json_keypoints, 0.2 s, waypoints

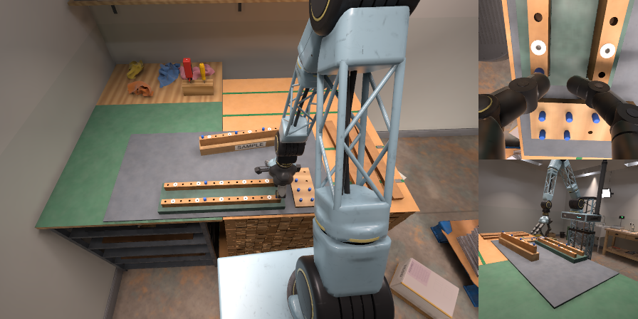R 480 -15 105, 0 0 -100, 100 -7 0, 18, tips 0 -21 175, 30 123 158, 0 20 177, -30 123 158. Camera 14 195 939, 60 -7 -80, -11 -99 0
{"arm": {"points": [479.9, -15.1, 224.8, 461.2, -13.7, 104.7, 498.9, -16.2, 104.8], "thumb": [0.0, -21.4, 175.1], "index": [30.3, 123.5, 158.2], "middle": [0.0, 19.7, 177.5], "ring": [-30.3, 123.2, 158.4]}}

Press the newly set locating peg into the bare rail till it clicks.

{"arm": {"points": [480.0, -15.3, 213.2, 460.9, -13.5, 93.1, 499.8, -16.1, 93.2], "thumb": [0.0, -22.8, 175.5], "index": [30.3, 124.2, 158.0], "middle": [0.0, 20.1, 177.6], "ring": [-30.3, 123.9, 157.7]}}
